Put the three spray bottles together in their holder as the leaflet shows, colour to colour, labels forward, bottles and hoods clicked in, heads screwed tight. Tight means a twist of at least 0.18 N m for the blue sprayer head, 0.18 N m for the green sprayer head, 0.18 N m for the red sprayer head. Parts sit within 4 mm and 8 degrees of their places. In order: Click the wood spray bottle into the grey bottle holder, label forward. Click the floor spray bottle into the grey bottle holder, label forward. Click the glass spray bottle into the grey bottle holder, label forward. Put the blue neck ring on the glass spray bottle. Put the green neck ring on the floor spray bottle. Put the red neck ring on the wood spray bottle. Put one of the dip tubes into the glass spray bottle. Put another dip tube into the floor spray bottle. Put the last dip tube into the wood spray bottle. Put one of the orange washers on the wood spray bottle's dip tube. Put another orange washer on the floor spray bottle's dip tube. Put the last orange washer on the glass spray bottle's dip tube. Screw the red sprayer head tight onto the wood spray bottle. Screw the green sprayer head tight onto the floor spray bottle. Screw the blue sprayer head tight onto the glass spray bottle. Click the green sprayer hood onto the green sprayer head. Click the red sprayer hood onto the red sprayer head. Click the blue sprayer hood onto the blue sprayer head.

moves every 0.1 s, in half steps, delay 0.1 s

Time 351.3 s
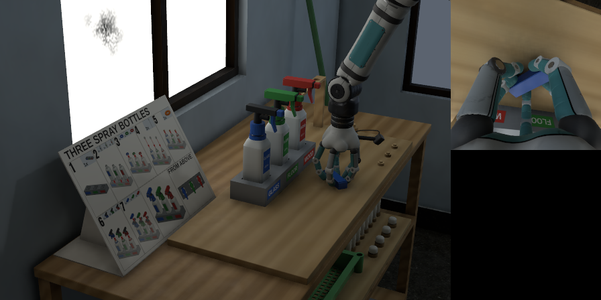C523 R576713697500600500407500462047t500480646i521491648m520531647r480531647l479491648e618564665

Rt500521486i469512476m480470481r520469481l532513476
Rt500517488i473513478m480470480r520470480l527515477
Rt500514491i478514482l523515480
hold
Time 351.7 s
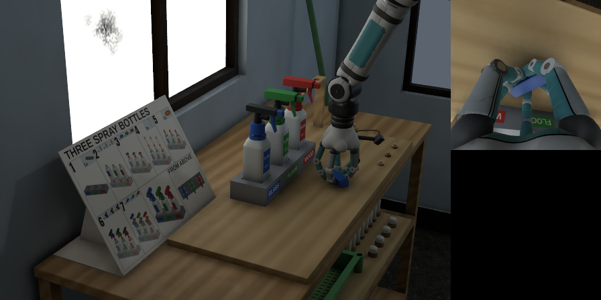C523 R575713697500600500407500462032t500490640i510490641m516526645r484527645l490490642e618564665

hold
R501472498500506500500
R496444492500514500500
R485416481499540502500
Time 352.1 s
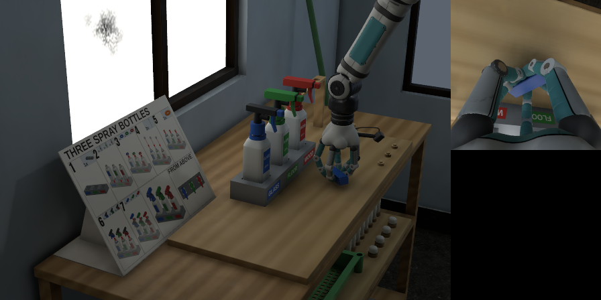C523 R575709697500600500406500465032t500490641i510490642m516526645r484527645l490490643e619562664

R473398471499568502500i478514482
R467390465500582500500
R464392462500586500500
R464394462499590502500
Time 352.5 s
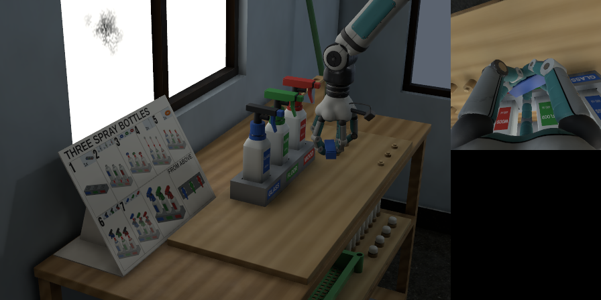C523 R569687690500600501401499516032t500490641i510490642m516526645r484527645l490490643e627552653

R461394463499590502500
R456394465499590502500
R451398470499590504500
R444408478497590503500
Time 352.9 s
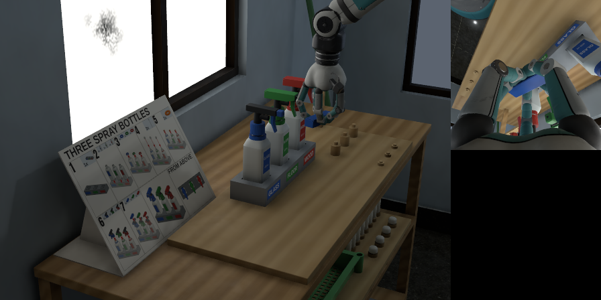C523 R559664682499600502434498575032t500490641i510490642m516526645r484527645l490490643e635546643

R435420486497590501500
R420440488499588502500
R409460482502586501500
R400478477504584501500r516471481
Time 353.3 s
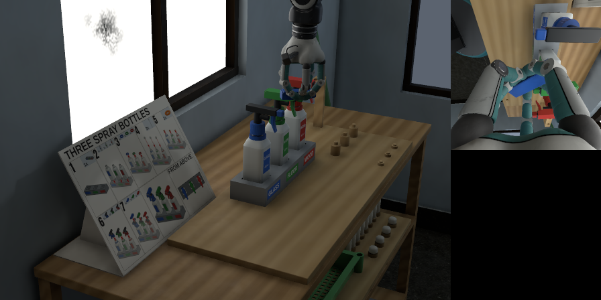C523 R542648678499600502496497600032t500490640i510490642m516526645r484527645l490490643e633546641

R395492474503580503500
R421510478503562503500m483472482
R454522488503538503500
R480516496501518503500
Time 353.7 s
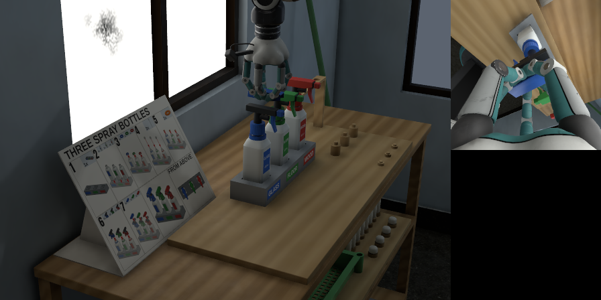C523 R523649673501600506547495588032t500490640i510490642m516526645r484527645l490490643e617555642

R498504499
Rt500512492
hold
hold
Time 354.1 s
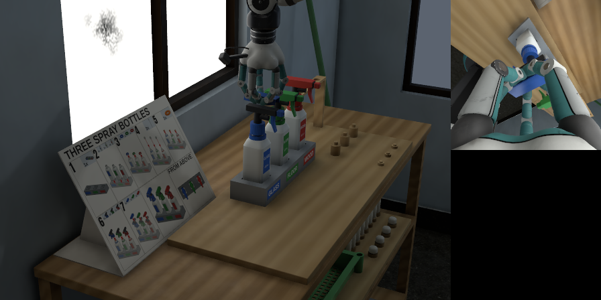C523 R521650673500600506551495586032t500490640i510490642m516526645r484527645l490490643e615557642

hold
hold
R503498503
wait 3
R504500499501502503500
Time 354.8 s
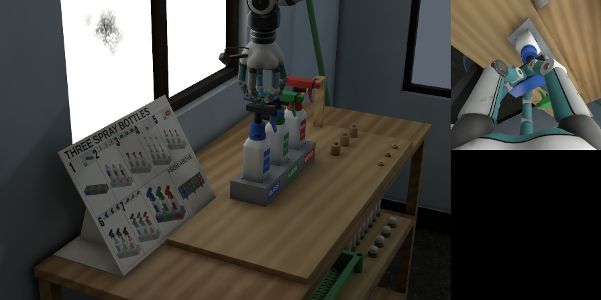C523 R521650673500600506551495586032t500490640i510490642m516526645r484527645l490490643e615557642

R504504499
R504508499499500502500
R502510501
R502510501498500499500
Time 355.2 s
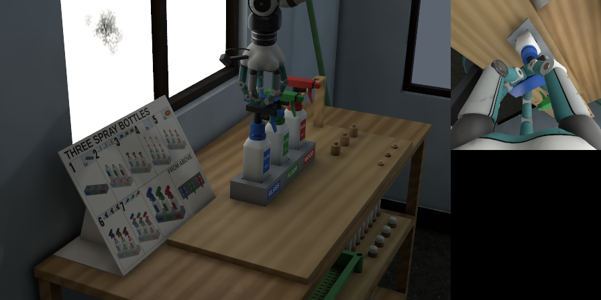C523 R521651673499600506552495585032t500491640i510490642m516526645r484527645l490490643e615557642

R502510501499500497500
R504508501497500495500
R504504501495500494500
R501502503497500495500
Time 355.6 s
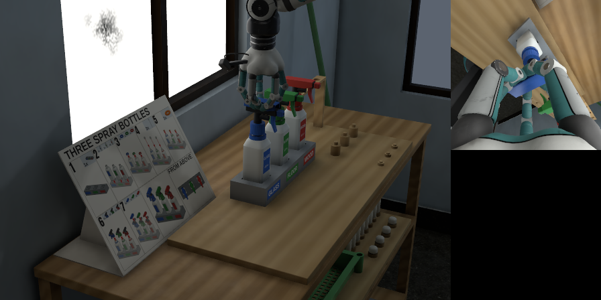C523 R521654673501600505552495586032t500491640i510490642m516526645r484527645l490490643e613558643

hold
hold
hold
R504514501
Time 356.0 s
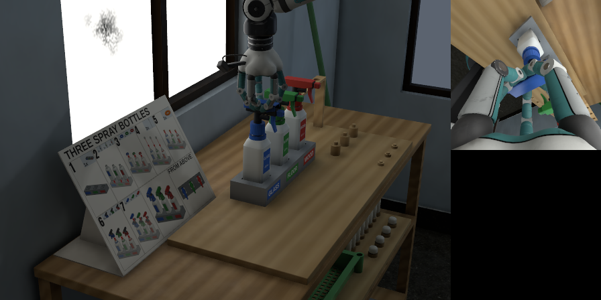C523 R521654673503600504551495586032t500491640i510490642m516526645r484527645l490490643e612559643

R504532501
R504536501m486471482r513470482
R506536500m493470483r507469483
R506538502m490472483r511472484
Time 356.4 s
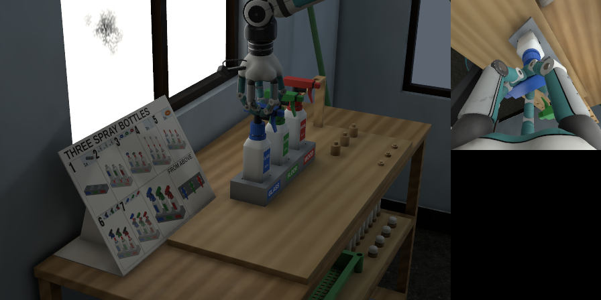C523 R521658673503600504551495586028t500491640i510491642m509527644r490527643l490491642e611560643

R506534502t500508495i483509488m492478489r510479489l518511487
R506524502t500503498i494504496m497492497r503492497l506504496
R506514502t500499500i500500501m500499500r500499500l500500501
R506510502t500499501m501500500r499500500l499500500
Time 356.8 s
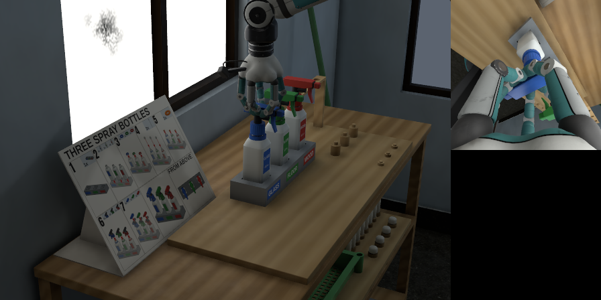C523 R521658673503600504551495586029t500491639i510491642m510527644r491528643l490491642e611560643

R506508502498500499500t500499501i500500499
R504500501t500499500i500501499m501500500r498500500l500501499
Rt500497500i501500499m502501500r497501500l499500499
R504498501t500488502i509499501m508504501r492505501l491499501
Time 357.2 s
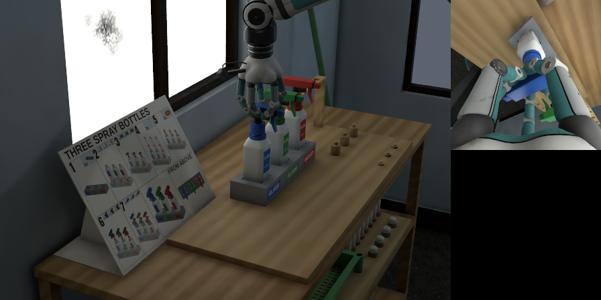C523 R521659673503600504551495586033t500489640i513489643m510529644r490529643l487489643e611561643

Rt500481505i516498503m512509502r487510503l484498503
Rt500478505i520497503m515509502r485509502l479497503
Rt500481504i523497503m512508502r488508502l477498503
Rt500488502i514500501m507504501r493503501l487499501
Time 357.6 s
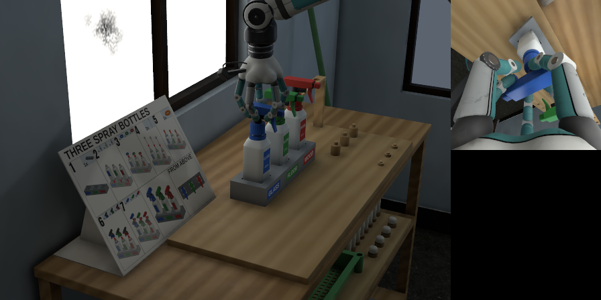C523 R521659673503600503551495586060t500471644i527487645m521536646r478537646l473487645e611560643

R504486501t500493501m503501500
R502460501i501501500m500499500r500499500
R509442499m499498500r501498500
R522436490499500502500m499497500l500501500
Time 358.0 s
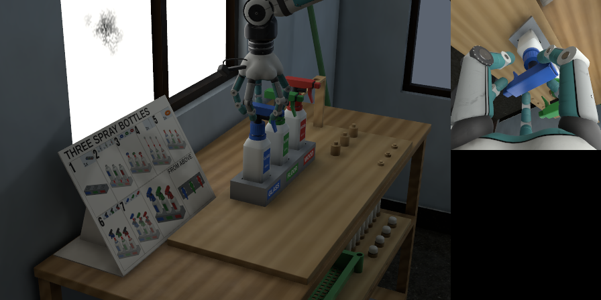C523 R521655673503600503551495586077t500459646i540486646m528539647r471540647l460486646e612559643

R549444477497498503500m499497500r501497500
R584456459495496503500m498497500r502497500
R611468445495496503500r502497500
R621476439497494501500m498498500
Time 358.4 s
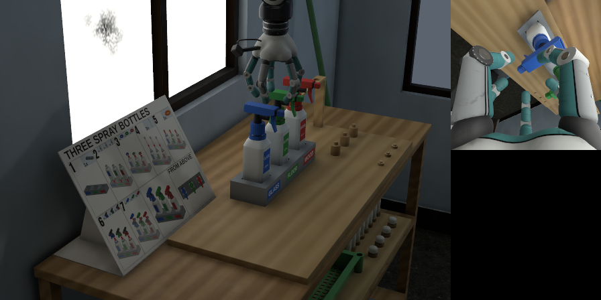C523 R535643666501600501550498587072t500458646i540487646m526536647r473537647l460487646e631546637

R621482439498494499500r502498500
R617486440498494499500
R600496449498494499500
R569514467
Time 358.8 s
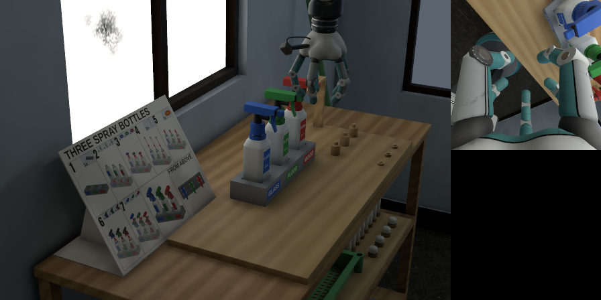C523 R560639652499600501546500589069t500458646i540487646m525534647r475535647l460487646e655539629

R536522484499498497500r500499500
R514514494
hold
hold
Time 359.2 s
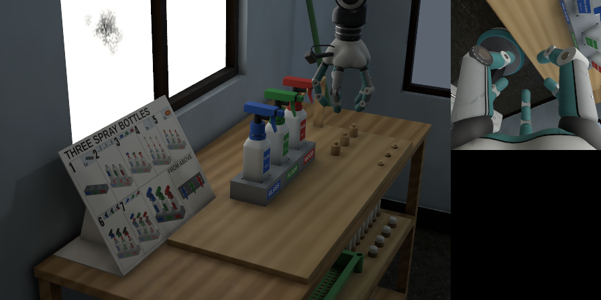C523 R567643648500600500544500590068t500458646i540487646m525534647r475534647l460487646e658538629

hold
hold
hold
hold
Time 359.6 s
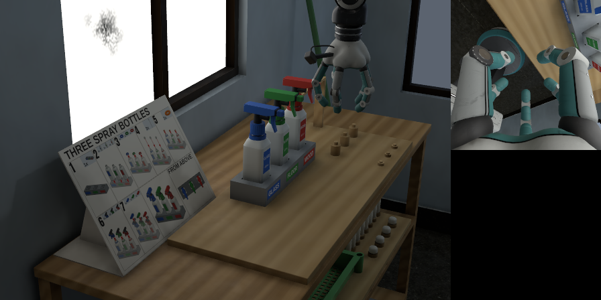C523 R567643648500600500545500590068t500458646i540487646m525534647r475534647l460487646e658538629

hold
hold
hold
hold
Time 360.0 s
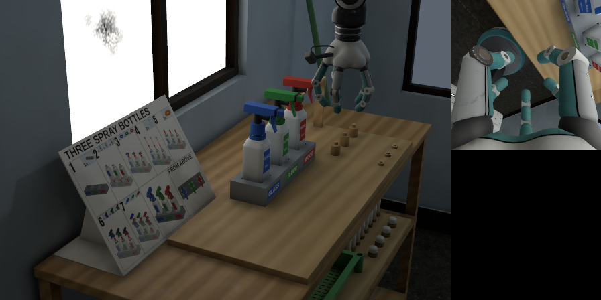C523 R567643648500600500545500590068t500458646i540487646m525534647r475534647l460487646e658538629

done
